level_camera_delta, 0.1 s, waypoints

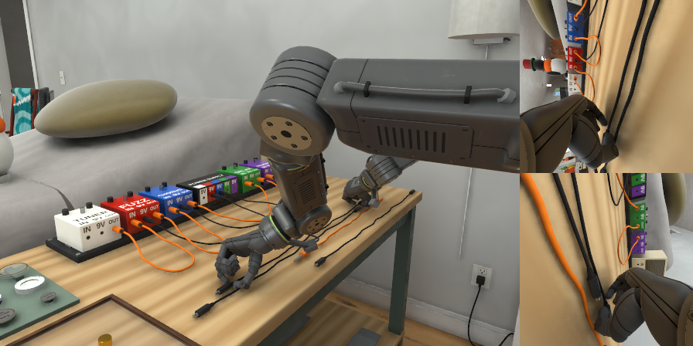R 292 374 1081, 38 77 52, -81 0 59, 7, tips 14 26 90, 15 54 92, 5 37 62, -8 34 56, -18 33 50. L -59 373 628, -41 77 -50, 78 1 -63, 6, tips 14 -26 90, 15 -53 92, 5 -36 62, -8 -34 56, -18 -33 50. Base. Camera 1135, 0 25 97, 100 1 0

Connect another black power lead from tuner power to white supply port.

R500501500500500500494t500504500i500495500m500500500r500500500l500500499 L501501499500500500494t500497500i500505500m500500499r500500500l500500500 B500500500
